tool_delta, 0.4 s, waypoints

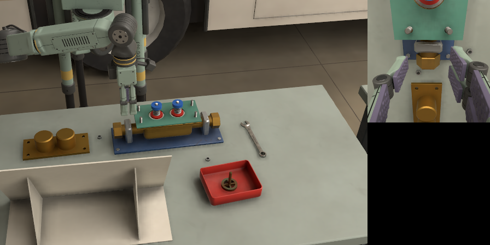R -137 982 1238, 1 100 0, 20 0 -98, 53. Base. Camera 1130, 2 65 76, 100 -3 0

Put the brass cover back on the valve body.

R404500523500499500502 B500500500
